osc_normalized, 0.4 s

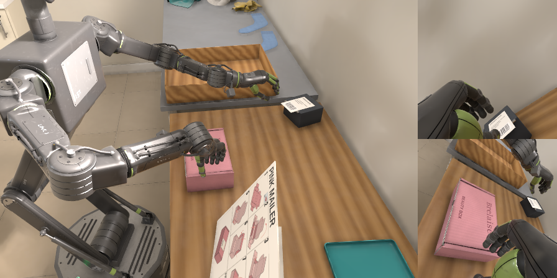R 498 -109 919, 1 0 -100, 10 99 0, 44, tips 15 18 124, 21 77 126, 4 76 125, -13 77 122, -27 79 109. L 678 287 948, 59 20 -78, -75 -23 -63, 26, tips 15 -27 125, 21 -68 125, 4 -67 125, -13 -68 122, -27 -70 109. Base. Camera 661 -858 1639, -15 77 -62, 98 17 -3

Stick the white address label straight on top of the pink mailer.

[0.001, -0.002, -0.001, 0.000, 0.000, 0.000, 0.08, 0.000, 0.000, 0.000, 0.000, 0.000, 0.000, 0.000, 0.000, 0.000, 0.000, 0.000, 0.000, 0.000, 0.000, 0.000, 0.112, 0.154, -0.126, 0.032, -0.143, 0.340, 0.46, 0.000, 0.000, 0.000, 0.000, 0.000, 0.000, 0.000, 0.000, 0.000, 0.000, 0.000, 0.000, 0.000, 0.000, 0.000, 0.000, 0.000, 0.000]
